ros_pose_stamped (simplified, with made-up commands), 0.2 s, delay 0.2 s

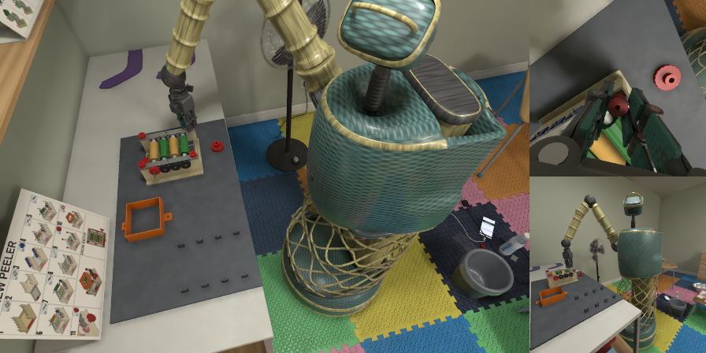R 589 -402 132, 0 1 -100, -68 74 0, 22. Base. Camera 434 569 1012, -9 -58 -81, -98 20 -4
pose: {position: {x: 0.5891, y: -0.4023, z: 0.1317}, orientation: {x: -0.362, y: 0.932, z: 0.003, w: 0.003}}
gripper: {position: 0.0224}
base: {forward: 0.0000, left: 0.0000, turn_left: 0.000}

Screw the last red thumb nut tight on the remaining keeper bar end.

pose: {position: {x: 0.5886, y: -0.4022, z: 0.1309}, orientation: {x: -0.726, y: 0.687, z: 0.005, w: 0.001}}
gripper: {position: 0.0374}
